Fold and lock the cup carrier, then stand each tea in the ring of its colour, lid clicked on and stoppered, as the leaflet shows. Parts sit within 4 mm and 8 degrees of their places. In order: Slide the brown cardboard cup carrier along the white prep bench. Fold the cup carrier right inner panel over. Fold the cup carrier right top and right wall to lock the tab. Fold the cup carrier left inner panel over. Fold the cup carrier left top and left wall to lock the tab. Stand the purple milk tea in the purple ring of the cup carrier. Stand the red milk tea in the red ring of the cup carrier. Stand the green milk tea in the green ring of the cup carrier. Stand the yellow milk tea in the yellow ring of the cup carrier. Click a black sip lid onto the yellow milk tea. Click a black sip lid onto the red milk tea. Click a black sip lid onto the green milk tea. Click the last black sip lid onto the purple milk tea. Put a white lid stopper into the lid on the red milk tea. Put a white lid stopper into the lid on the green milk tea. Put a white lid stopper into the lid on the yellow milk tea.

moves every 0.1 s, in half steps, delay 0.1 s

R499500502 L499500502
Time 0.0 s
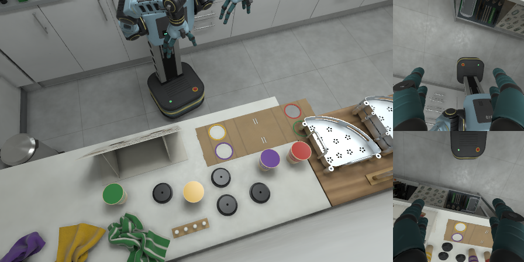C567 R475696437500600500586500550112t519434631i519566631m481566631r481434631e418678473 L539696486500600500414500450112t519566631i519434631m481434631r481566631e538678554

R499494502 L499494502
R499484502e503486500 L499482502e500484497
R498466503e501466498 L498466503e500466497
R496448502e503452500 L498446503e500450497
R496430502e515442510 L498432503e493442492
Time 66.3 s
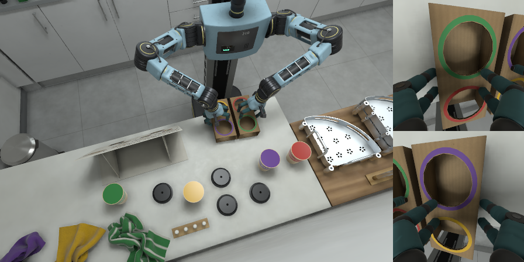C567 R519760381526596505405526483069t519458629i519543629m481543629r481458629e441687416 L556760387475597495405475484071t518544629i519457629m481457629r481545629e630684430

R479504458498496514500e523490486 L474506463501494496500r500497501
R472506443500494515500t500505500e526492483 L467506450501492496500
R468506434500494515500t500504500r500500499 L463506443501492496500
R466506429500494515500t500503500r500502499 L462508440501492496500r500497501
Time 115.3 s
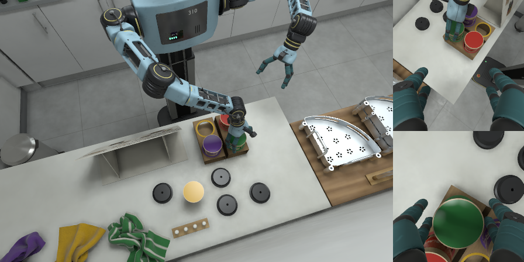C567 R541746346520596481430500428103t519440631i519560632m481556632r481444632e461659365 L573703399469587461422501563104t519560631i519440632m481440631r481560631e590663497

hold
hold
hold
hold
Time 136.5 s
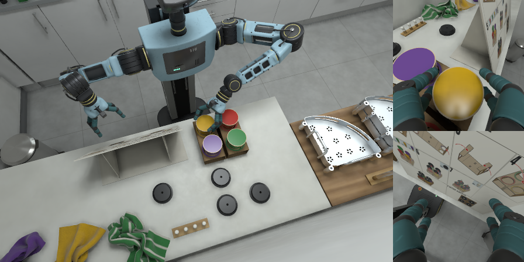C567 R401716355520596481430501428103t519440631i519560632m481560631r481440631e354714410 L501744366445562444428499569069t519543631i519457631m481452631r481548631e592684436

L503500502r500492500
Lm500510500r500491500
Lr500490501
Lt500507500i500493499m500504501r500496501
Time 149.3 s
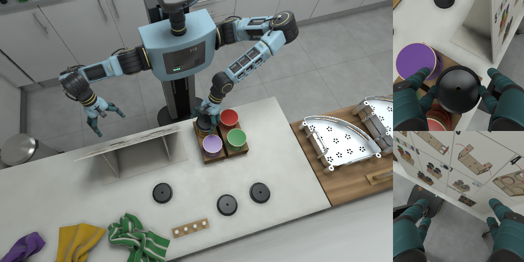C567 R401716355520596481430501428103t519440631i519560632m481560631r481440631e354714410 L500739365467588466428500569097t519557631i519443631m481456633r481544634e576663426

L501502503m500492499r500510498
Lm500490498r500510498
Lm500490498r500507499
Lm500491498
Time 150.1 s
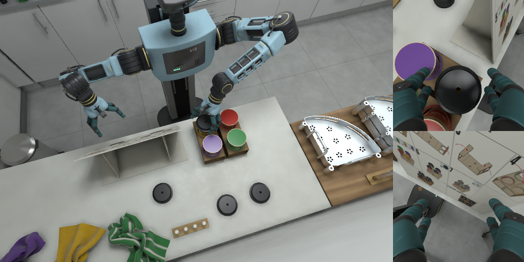C567 R401716355520596481430501428103t519440631i519560632m481560631r481440631e354714410 L500740365467588466428500569097t519557631i519443631m481442631r481556631e576663426

L506468497499496502500
L525458475494484506500
L547460448491470509500
L572472416485458510500e509498517
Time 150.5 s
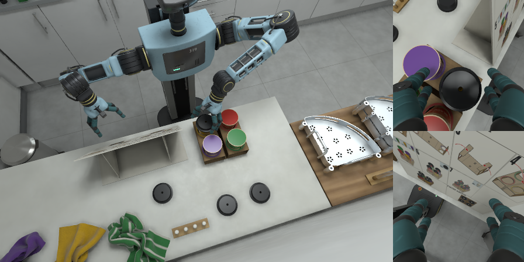C567 R401716355520596481430501428103t519440631i519560632m481560631r481440631e354714410 L502735363467587464425500567097t519557631i519443631m481443631r481556631e577663428

L591488395483452511500e506504506
L600502382483452511500e501508494
L606512376482452508500
L608518377483456506500
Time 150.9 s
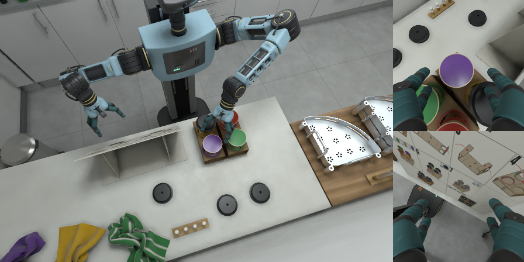C567 R401716355520596481430501428103t519440631i519560632m481560631r481440631e354714410 L515733347472582450412499547097t519557631i519443631m481443631r481557631e578664429

L608524377484458505500e500542463
L608528377484460505500e499552456
L609534378485460503500e492554449
L608538377486462501500e481552444
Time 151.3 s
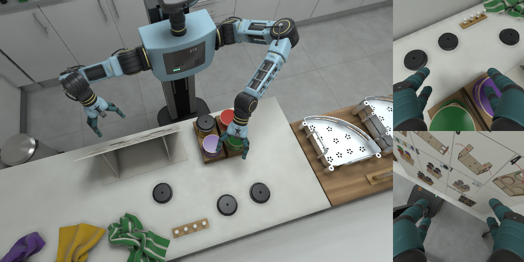C567 R401716355520596481430501428103t519440631i519560632m481560631r481440631e354714410 L531737327482577439404499527097t519557631i519443631m481443631r481557631e578669424

L607542378487464499500e472554439
L605546378487466499500e465564435
L606550380489468499500e457574433
L601558385489470499500
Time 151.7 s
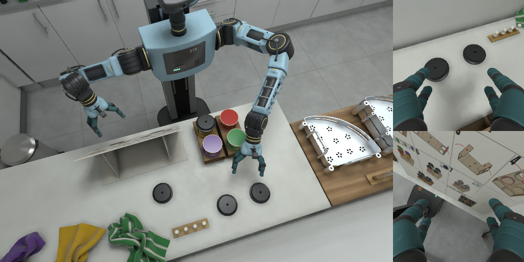C567 R401716355520596481430501428103t519440631i519560632m481560631r481440631e354714410 L547743308493574433400499509097t519557631i519443631m481443631r481557631e575677416

L592562396489472499500
L573562419489474499500
L551556446492478498500
L530538471
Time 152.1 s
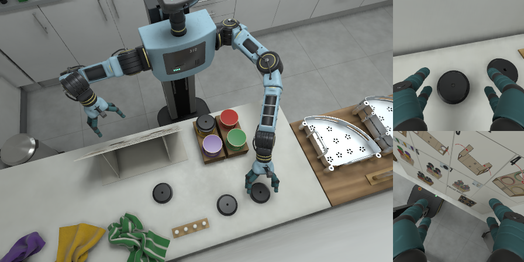C567 R401716355520596481430501428103t519440631i519560632m481560631r481440631e354714410 L561752292503571430400499494097t519557631i519443631m481443631r481557631e568691406

hold
hold
hold
hold
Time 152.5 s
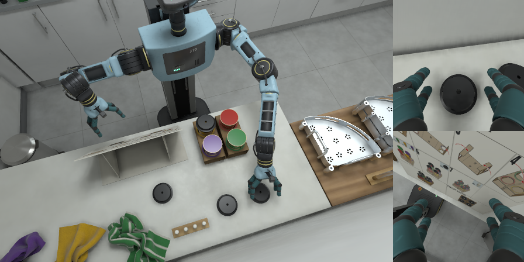C567 R401716355520596481430501428103t519440631i519560632m481560631r481440631e354714410 L564756289507570429401500490097t519557631i519443631m481443631r481557631e564696403

hold
L499512502
L496524503
L496536503
L498540503
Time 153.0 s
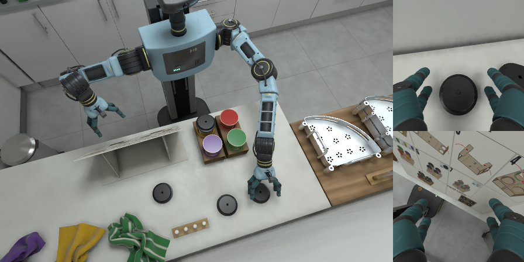C567 R401716355520596481430501428103t519440631i519560632m481560631r481440631e354714410 L563757289507570429401500490097t519557631i519443631m481443631r481557631e563697402

L500540504
L500538504t500495500i500506500m500507500r500495500
L500528504t500489500i500512500m500513500r500489500
Lt500489500i500512500r500489500
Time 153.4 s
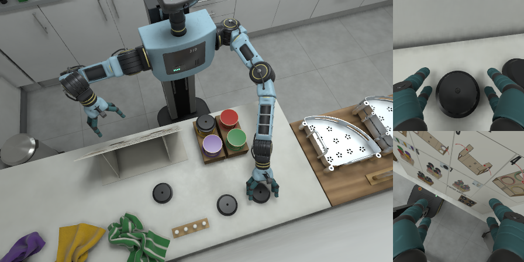C567 R401716355520596481430501428103t519440631i519560632m481560631r481440631e354714410 L563764289507570429401500490096t519556631i519444631m481444631r481556631e562701402

L500508504t500489500i500512500m500512500r500489500
Lt500490500i500510500m500505500r500489500
Lt500496500i500505500m500505500r500496500
Lt500501500i500501500m500501500r500500499
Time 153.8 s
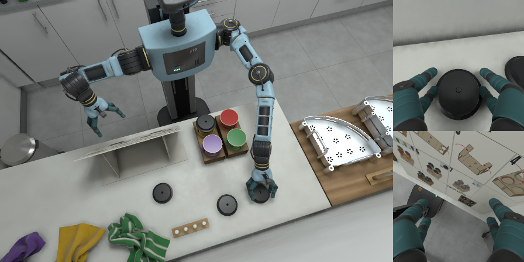C567 R401716355520596481430501428103t519440631i519560632m481560631r481440631e354714410 L563766289507570429401500490068t519542631i519458631m481456631r481544631e561703401

Lt500498500i500504500m500508500r500494500
Lt500492499i500512499m500515499r500486499
Lt500487498i500520497m500523498r500478498
Lt500489498r500478498
Lt500504500i500493500m500505500r500493500
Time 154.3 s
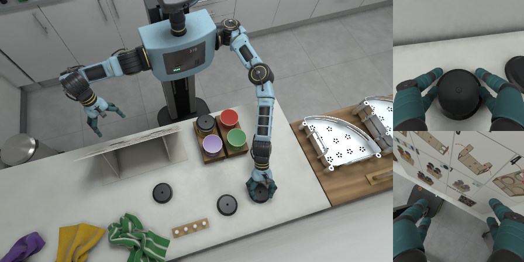C567 R401716355520596481430501428103t519440631i519560632m481560631r481440631e354714410 L563766289507570429401500490048t519534631i519469631m481458631r481544631e561703401

Lt500508501m500506500r500492500
Li500486502m500507500r500491500
Lm500508500r500490500
Lm500509500r500489500
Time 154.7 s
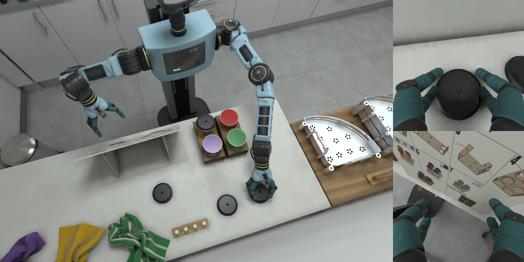C567 R401716355520596481430501428103t519440631i519560632m481560631r481440631e354714410 L563766289507570429401500490056t519537631i519465631m481457631r481544631e561703401

Lm500510500r500488500
L501496503m500511500r500487500
L502480505500496500500m500512500r500486500
L499458511500492500500m500513500r500485499
L490426531497484501500m500514500r500484499e534432521
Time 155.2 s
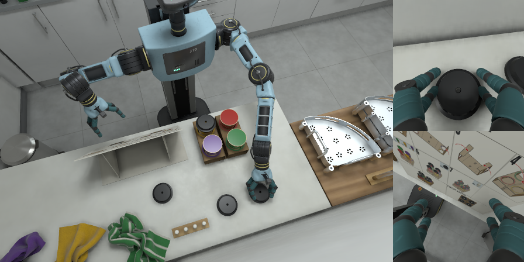C567 R401716355520596481430501428103t519440631i519560632m481560631r481440631e354714410 L563765289508570429401500489059t519538631i519462631m481457631r481543631e561702401

L480404557497474501500m500516500r500483499e549410536
L465392588496466500500m500517500r500482499e560404552
L455392610497460498500m500518499e552408554
L448400627495456497500m500519499r500481498e539412554
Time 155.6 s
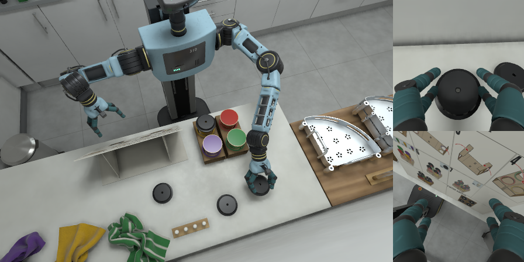C567 R401716355520596481430501428103t519440631i519560632m481560631r481440631e354714410 L560752298517569430403499476059t519538631i519462631m481457631r481543631e568690406

L443412635497454498500m500520498r500480498e522418547
L439424642497454498500m500521498r500479498e510426540
L437434646498454499500r500478498e498432533
L438444649501454498500m500522497r500477497e486438524
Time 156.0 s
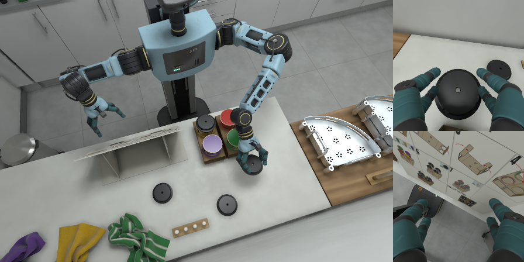C567 R401716355520596481430501428103t519440631i519560632m481560631r481440631e354714410 L551739318533567434411499454060t519538631i519462631m481457631r481543631e573677414

L437450650501454498500m500523497r500476497e478444515
L436458652503454499500m500524497e470448509
L435464654503452499500m500525496r500475496
L434472656504452500500m500526496r500474496e452454496
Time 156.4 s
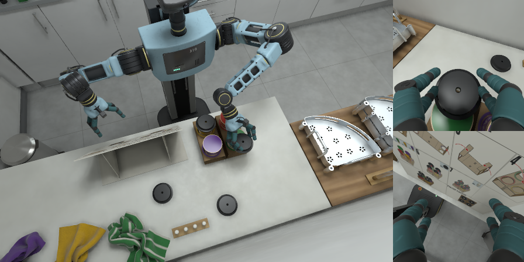C567 R401716355520596481430501428103t519440631i519560632m481560631r481440631e354714410 L542731341547567443424498435060t519538631i519462631m481457631r481543631e571668418

L434478656504452500500m500527496r500473496e442454493
L434490651506450501500m500528495r500472495e437462486
L439502642506450501500r500471495e436474478
L452516615505456503500m500529495r500470495e436480478
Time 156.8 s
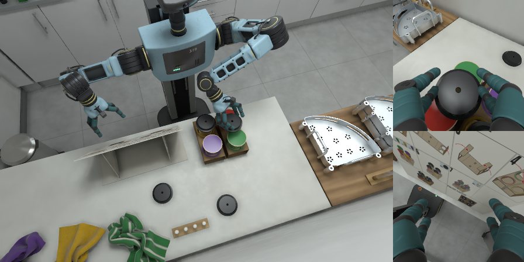C567 R401716355520596481430501428103t519440631i519560632m481560631r481440631e354714410 L532728364559568457442498418060t519538631i519462631m481457631r481543631e564661418

L465526583503464502500m500530494r500469494e442482481
L481524551503476502500m500531494r500468494e454486488
hold
Lm500532493r500466493
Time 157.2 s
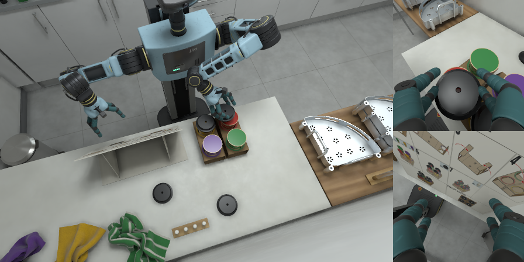C567 R401716355520596481430501428103t519440631i519560632m481560631r481440631e354714410 L526731377565569469458499409060t519538631i519462631m481457631r481543631e556658415

Lm500533493
L500500504m500534493r500465492
Lr500464492
Lm500535492r500463491
Lm500536492r500462491
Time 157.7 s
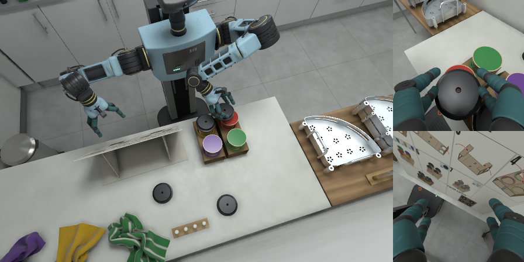C567 R401716355520596481430501428103t519440631i519560632m481560631r481440631e354714410 L526732377565570471459500409060t519538631i519462631m481457631r481543631e554657415

L508502498m500537491r500462490
L522506489m500538491r500461490
L534510484m500539490
L537514484r500460490
L530518487m500540490
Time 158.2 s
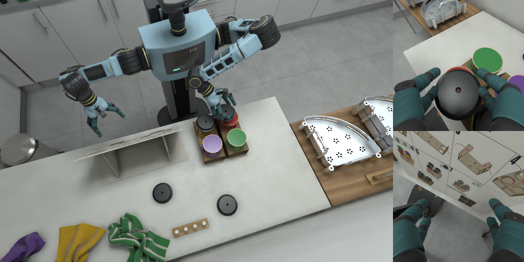C567 R401716355520596481430501428103t519440631i519560632m481560631r481440631e354714410 L528733376565570471459500409060t519538631i519462631m481457631r481543631e556658415

L520520493r500459490
L511520497m500541490
L504520500r500458489
L503520502m500542489
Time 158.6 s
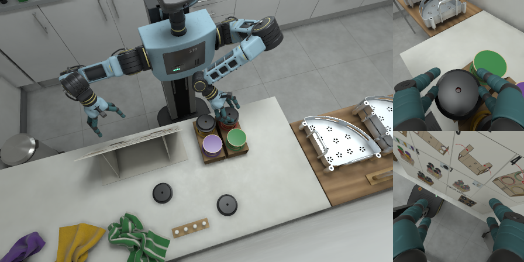C567 R401716355520596481430501428103t519440631i519560632m481560631r481440631e354714410 L532736374565570471459500409060t519538631i519462631m481457631r481543631e558659415

L503520502r500457489
L503518504m500543489
Lr500456489
Lm500544488r500455488
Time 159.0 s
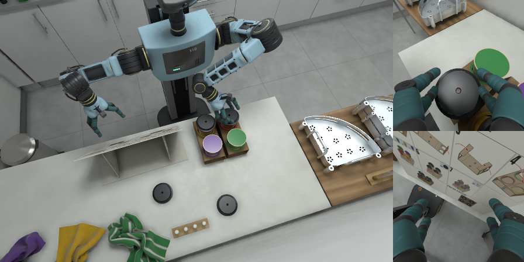C567 R401716355520596481430501428103t519440631i519560632m481560631r481440631e354714410 L532738374566570471459500409060t519538631i519462631m481457631r481543631e557660414

hold
Lm500545488
hold
hold
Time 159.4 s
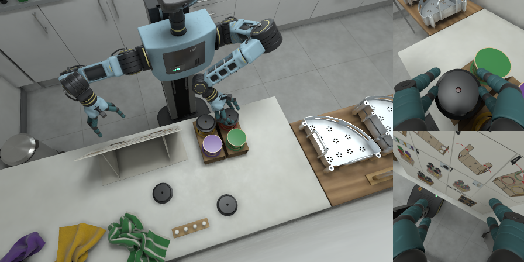C567 R401716355520596481430501428103t519440631i519560632m481560631r481440631e354714410 L532739374565570471459500409060t519538631i519462631m481457631r481543631e557660414

L502512501
L502516501
L504520500
L504522500
L504522500
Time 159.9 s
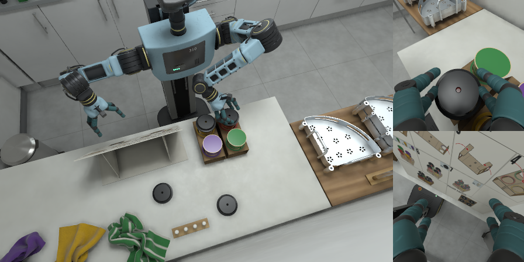C567 R401716355520596481430501428103t519440631i519560632m481560631r481440631e354714410 L532739374565570470459499409060t519538631i519462631m481457631r481543631e557661413

hold
hold
L502514501
L502508501
L502502501
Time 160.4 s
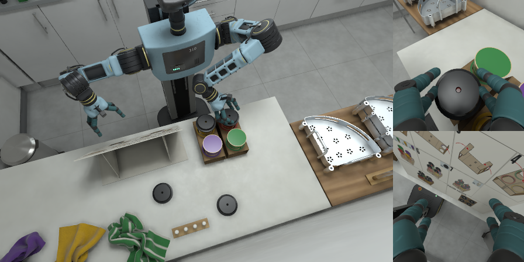C567 R401716355520596481430501428103t519440631i519560632m481560631r481440631e354714410 L532739374565570470459499409060t519538631i519462631m481457631r481543631e558661413

L501498503
L501494503
L499492502
L499492502
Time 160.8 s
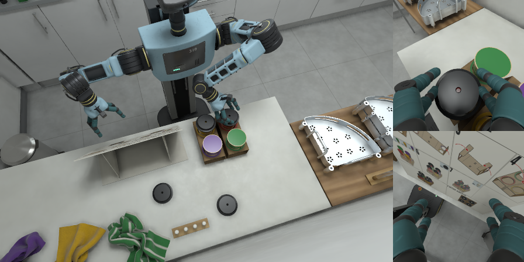C567 R401716355520596481430501428103t519440631i519560632m481560631r481440631e354714410 L532739374565570471459500409060t519538631i519462631m481457631r481543631e558661414

L497492501
L497496501
hold
L499502502
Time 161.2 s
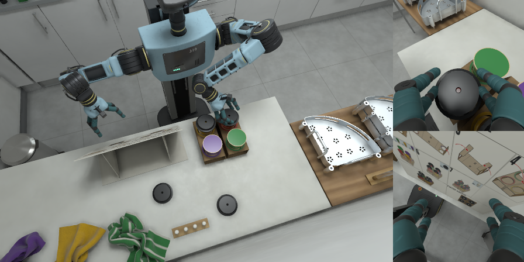C567 R401716355520596481430501428103t519440631i519560632m481560631r481440631e354714410 L532738373565570471459500409060t519538631i519462631m481457631r481543631e557660414

L501504503
L501504503
Lt500508500i500492500m500539492r500461492
Lt500519500i500481500m500528499r500471499
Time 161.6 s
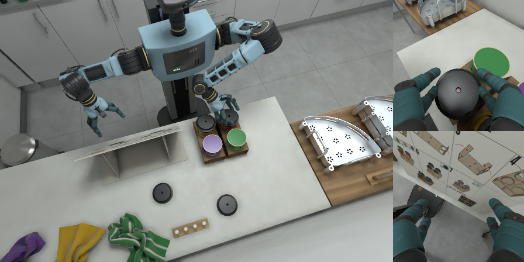C567 R401716355520596481430501428103t519440631i519560632m481560631r481440631e354714410 L532739373565570471459500409060t519538631i519462631m481457631r481543631e557661413

Lm500525500r500474500
Lm500522501r500476501
Lt500504500m500520501r500479501
Lm500517501r500482500
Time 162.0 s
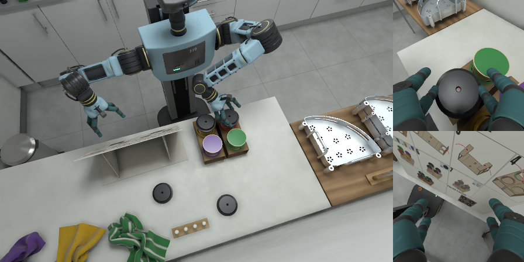C567 R401716355520596481430501428103t519440631i519560632m481560631r481440631e354714410 L532738373565570471459500409096t519556631i519444631m481458633r481543634e557661413

Lm500514501r500485500
Lm500511501r500488500
Lm500508500r500491500
Lm500506500r500494500
Lm500503500r500496500
Lm500500499r500499500
Lm500498499r500502499
Lm500495499r500504499
Lm500493499r500507499
Lm500491498r500509498
Lm500489498r500510498
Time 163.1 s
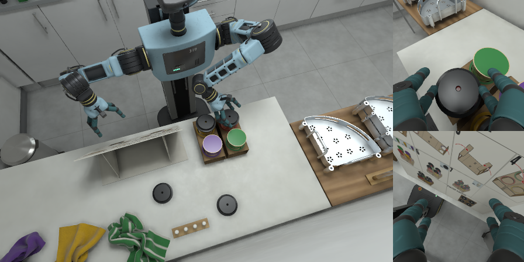C567 R401716355520596481430501428103t519440631i519560632m481560631r481440631e354714410 L532739373565570471459500409098t519557631i519443631m481454633r481546633e557661413

Lm500489498r500510498
Lm500491498r500508498
Lm500496499r500504499
Lm500499500
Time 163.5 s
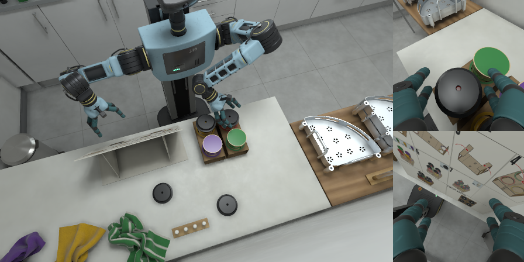C567 R401716355520596481430501428103t519440631i519560632m481560631r481440631e354714410 L532739373565570471459500409098t519557631i519443631m481442631r481557631e557661413

Lm500501500
hold
L501496503
L503482502500502500500
L509464500502506501500
L539446496503520504500
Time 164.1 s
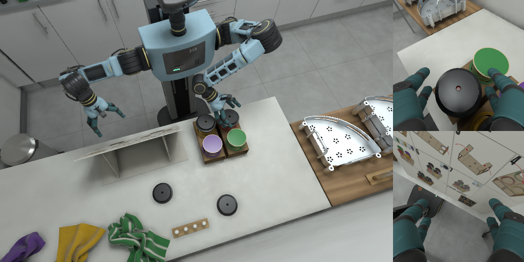C567 R401716355520596481430501428103t519440631i519560632m481560631r481440631e354714410 L532738373565570471459500409098t519557631i519443631m481443631r481557631e557660413

L577436490504536509500
L617436483507550513500
L647440479508558514500e655530669
L662446476509560512500
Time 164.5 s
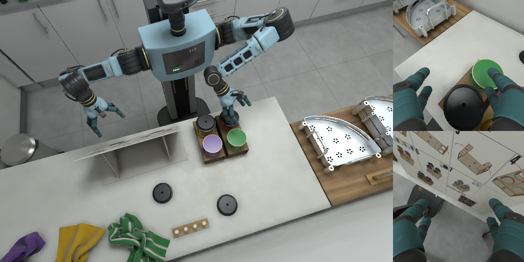C567 R401716355521596481430501428103t519440631i519560632m481560631r481440631e354714410 L543729371555574462443500418098t519557631i519443631m481443631r481557631e570658425

L669450473510560510500
L671454472509560509500e594606651
L674458471511558509500e571608624
L679464471511558509500e545592592
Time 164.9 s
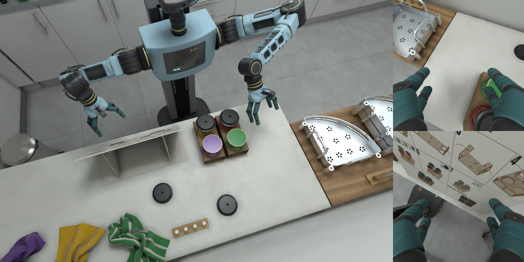C567 R401716355520596481430501428103t519440631i519560632m481560631r481440631e354714410 L568721366536580452420500440098t519557631i519443631m481443631r481557631e591669452

L681468470514558508500
L680474469515560506500
L667478472516558504500
L633486475512550502500
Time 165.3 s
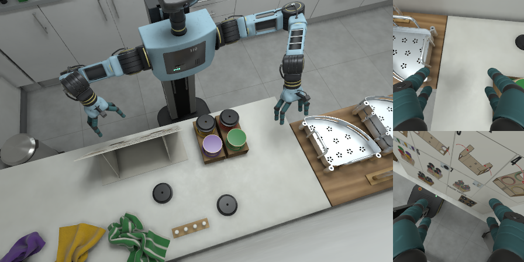C567 R401716355520596481430501428103t519440631i519560632m481560631r481440631e354714410 L595717361516586451405499468098t519557631i519443631m481443631r481557631e597681463

L592496483511540501500
L551500490504526500500
hold
hold
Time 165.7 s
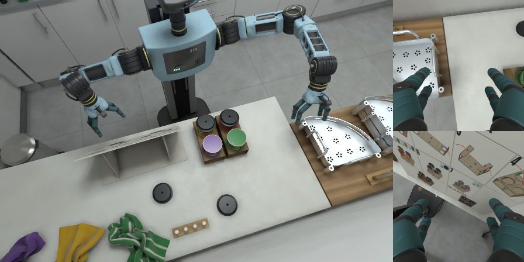C567 R401716355520596481430501428103t519440631i519560632m481560631r481440631e354714410 L609716358505588453401499488098t519557631i519443631m481443631r481557631e597681459

hold
hold
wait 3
L496498503
hold
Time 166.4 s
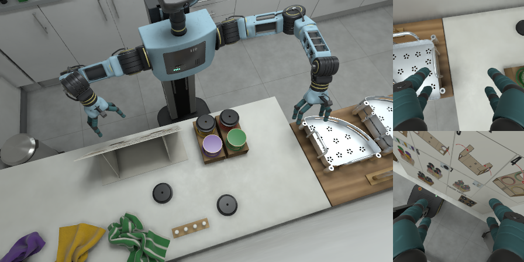C567 R401716355520596481430501428103t519440631i519560632m481560631r481440631e354714410 L610716358505588453401500489098t519557631i519443631m481443631r481557631e597681459

hold
hold
hold
B499499496
B497497483
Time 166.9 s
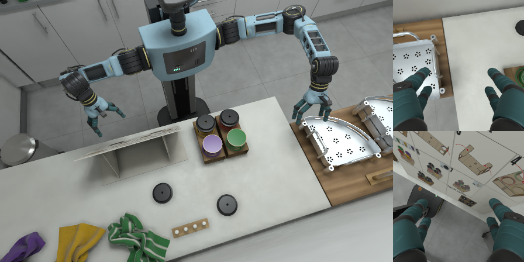C567 R401716355520596481430501428103t519440631i519560632m481560631r481440631e354714410 L609716358505588453401500489098t519557631i519443631m481443631r481557631e597681459

B494494465
B491491449
B489488438
B488487432
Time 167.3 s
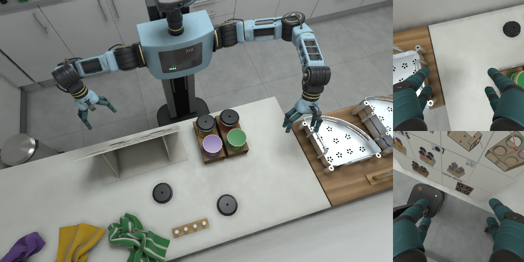C567 R388716364518596479423500436103t519440631i519560632m481560631r481440631e348714421 L595716345499588453400499500098t519557631i519443631m481443631r481557631e594681449

B488488433
B489490440
B492492453
B495494470
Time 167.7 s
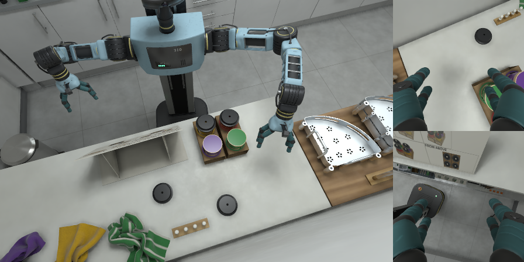C567 R365716384514596476413501451103t519440631i519560632m481560631r481440631e337714447 L565716327491588454402500518098t519557631i519443631m481443631r481557631e584681429

B498497485
B501498486
B503496473
B505493455
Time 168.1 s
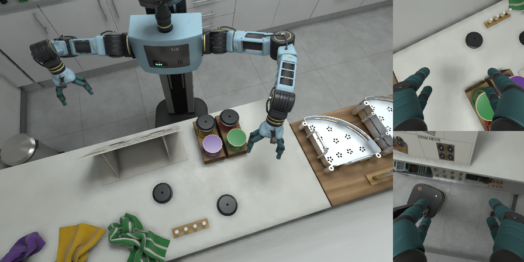C567 R360716390512596475410500456103t519440631i519560632m481560631r481440631e334714456 L556716322488588454403500524098t519557631i519443631m481443631r481557631e579681422

B506491441
B506490433
B506489431
B506490435
